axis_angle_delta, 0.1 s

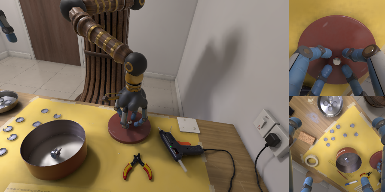R 790 -140 379, 0 0 -100, 0 100 0, 195, tips 0 -110 179, 109 0 179, 0 109 179, -109 0 179. L 720 339 39, 0 0 -100, -30 -95 0, 41, tips 0 30 179, 29 0 179, 0 -30 179, -29 0 179. Camera 1242 381 559, -82 1 -58, -8 99 13

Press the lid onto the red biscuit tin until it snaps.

right position: 0.0 0.0 0.0; rotation: -0.51 -0.86 0.01 0.1
left position: 0.0 0.0 -0.4; rotation: -0.17 -0.98 0.06 0.1; gripper: 4.1; index: 0.0 0.0 0.0; middle: 0.0 0.0 -0.1; ring: 0.0 0.0 0.0
